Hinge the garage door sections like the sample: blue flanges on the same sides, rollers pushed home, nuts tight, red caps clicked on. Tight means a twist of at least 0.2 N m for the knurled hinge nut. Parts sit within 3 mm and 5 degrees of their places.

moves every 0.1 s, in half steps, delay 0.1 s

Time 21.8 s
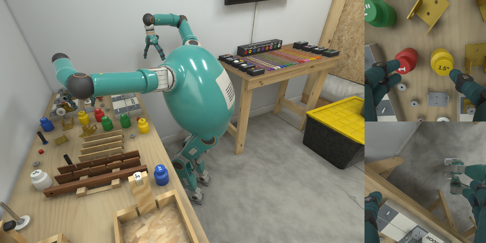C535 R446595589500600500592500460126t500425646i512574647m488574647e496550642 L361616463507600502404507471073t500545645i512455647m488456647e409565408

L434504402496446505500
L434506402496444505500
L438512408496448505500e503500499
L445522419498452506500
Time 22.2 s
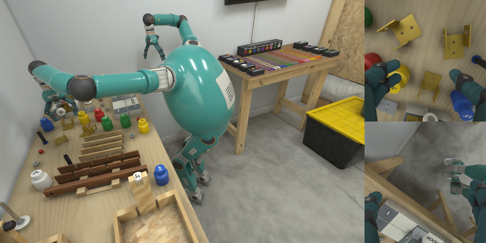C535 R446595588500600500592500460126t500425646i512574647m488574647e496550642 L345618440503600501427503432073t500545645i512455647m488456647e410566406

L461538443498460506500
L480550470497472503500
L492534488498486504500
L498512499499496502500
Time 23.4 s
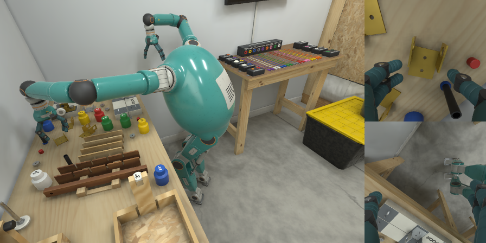C535 R446595589500600500592500460126t500425646i512574647m488574647e496550642 L340635432500600499443500418060t500538645i512461646m488461646e410570406

L500516500t500503500m500498500
hold
L500500500
hold
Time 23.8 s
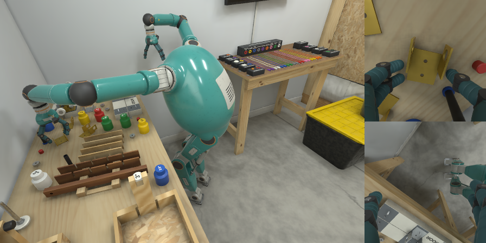C535 R446595589500600500592500460126t500425646i512574647m488574647e496550642 L340637432500600500443500418064t500541645i512460646m488460646e409570406

Lt500496500i500504500m500504500
Lt500488500i500512500m500512500
hold
Lt500489500i500511500m500511500
Lt500498499i500502499m500501499
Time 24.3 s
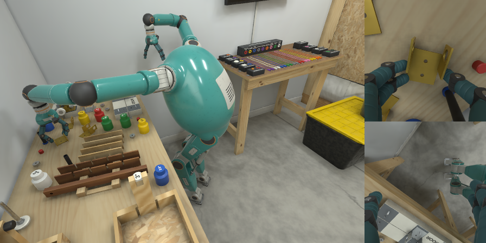C535 R446595589500600500592500460126t500425646i512574647m488574647e496550642 L340637432500600500443500418046t500532646i512468647m488471647e409570406

Lt500492498i500507498m500503499
Lt500486496i500512497m500507498
hold
L500494500502502501500t500484496i500517497m500509498
L500468500502510501500i500518496m500506499
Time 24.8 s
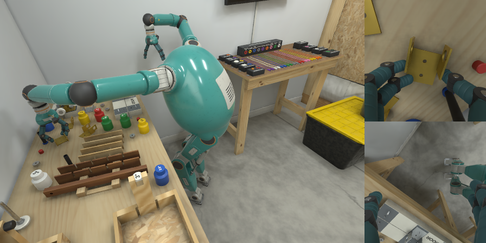C535 R446595589500600500592500460126t500425646i512574647m488574647e496550642 L340637432500600500443500418040t500529645i512466647m488477645e410570406

L500440500500522500500i500520496m500505499
L502434501498542499500t500486496i500521495
L503440503500560500500
L503446508500568500500
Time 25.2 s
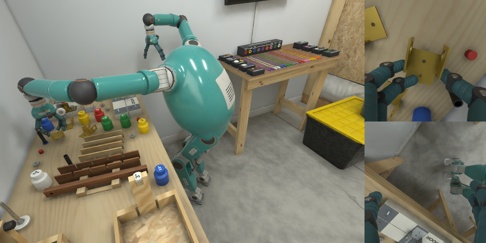C535 R446595589500600500592500460126t500425646i512574647m488574647e496550642 L340626432500600500426500433037t500528645i512466647m488483644e410568406

L505448513500568500500
L511452520498568499500
L517456527498568499500
L520466534501568498500e500486504
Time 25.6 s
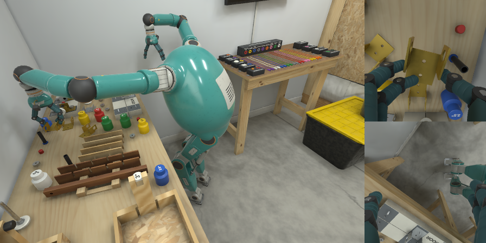C535 R446595588500600500592500460126t500425646i512574647m488574647e496550642 L342615435500600500402500478037t500528645i512466647m488483644e410566406

L523476540501566498500
L525484545500568500500
L526492547500568500500
L526500547500566500500
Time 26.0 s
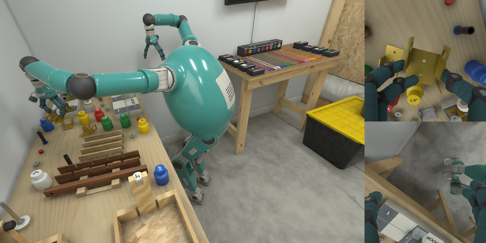C535 R446595589500600500592500460126t500425646i512574647m488574647e496550642 L347610444500600500404500529037t500528645i512466647m488483644e411564407

L526502547501568498500
L526502547501568498500
L527502546500566500500
L527500546500566500500
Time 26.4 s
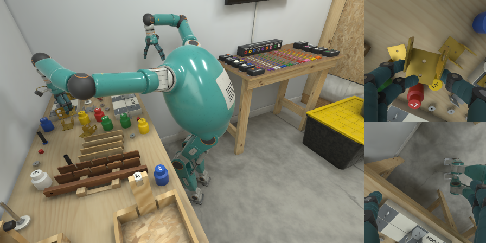C535 R446595589500600500592500460126t500425646i512574647m488574647e496550642 L353611455501600500431500572037t500528645i512466647m488483644e409565408

L526500547500568500500
L528502548501568498500e491496511
L528502548501568498500
L526500547500568500500
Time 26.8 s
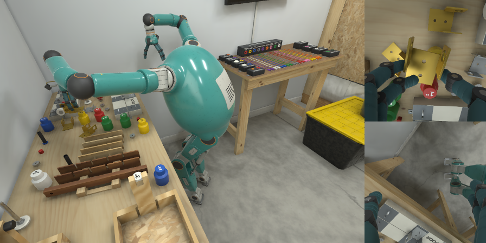C535 R446595589500600500592500460126t500425646i512574647m488574647e496550642 L359611465501600500474501597037t500528645i512466647m488483644e407564410

L526500547500568500500
L526502547500568500500
L528502548500568500500
L528502548500568500500
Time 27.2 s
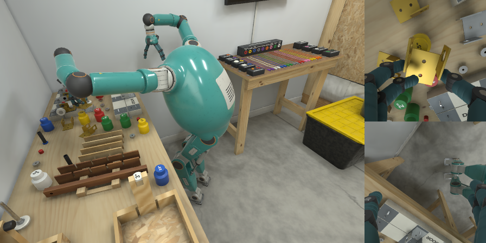C535 R446595589500600500592500460126t500425646i512574647m488574647e496551642 L365612476500600499531501595037t500528645i512466647m488483644e404565414

L527500546501568498500
L527500546501568498500e484498524
L528500548500568500500
L528500548500568500500
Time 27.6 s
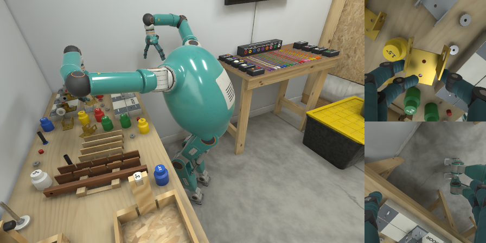C535 R446595588500600500592500460126t500425646i512574647m488574647e496550642 L371612485501600499569500572037t500528645i512466647m488483644e400566419

L526502547500566500500
L527502546500566500500
L529502546500568500500
L526502547501568498500
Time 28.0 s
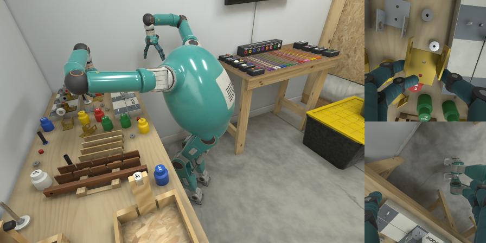C535 R446595589500600500592500460126t500425646i512574647m488574647e496550642 L377612495500600499596500529037t500528645i512466647m488483644e396567426

L526500547501568498500e481502535
L528500548502568501500e484500539
L528500548502568501500e484502539
L526502547500566500500
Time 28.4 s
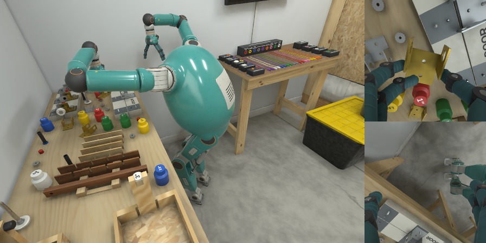C535 R446595589500600500592500460126t500425646i512574647m488574647e496550642 L383613505500600499598500478037t500528645i512466647m488483644e392568434

L527502546500566500500
L528502548500568500500
L527506546500566500500
L523516540500558500500
